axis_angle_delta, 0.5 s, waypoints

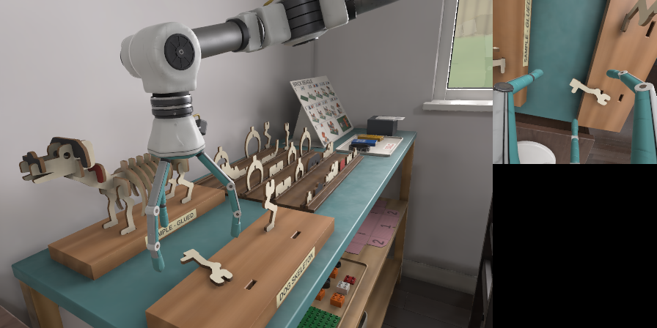R 604 -23 71, 0 1 -100, -68 73 0, 146, tips 0 -80 200, 69 40 200, -68 39 200. Base. Camera 471 459 342, 6 -95 -29, -100 -4 -5

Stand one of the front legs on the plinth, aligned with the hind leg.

position: 0.0 0.0 0.0; gripper: 10.4; thumb: 0.0 2.0 -0.1; index: -2.0 -1.2 0.0; middle: 2.0 -1.2 0.0
base: 0.0 0.0 0.0
